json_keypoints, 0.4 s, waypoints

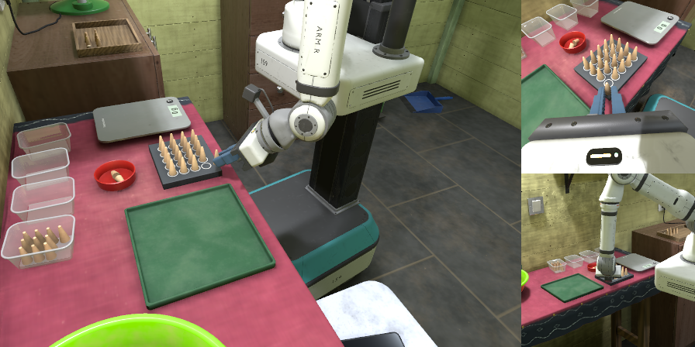R 417 170 47, 45 -63 -63, -81 -58 0, 11. Base. Camera 715 721 506, -46 -64 -62, -83 56 4
{"arm": {"points": [362.7, 246.0, 122.7, 429.4, 178.8, 47.4, 404.2, 160.9, 47.4]}, "base": [0.0, 0.0, 0.000]}

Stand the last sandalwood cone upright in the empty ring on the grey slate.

{"arm": {"points": [376.7, 225.8, 110.9, 442.9, 157.9, 36.0, 419.9, 141.5, 35.9]}, "base": [-0.1, 0.0, 0.000]}
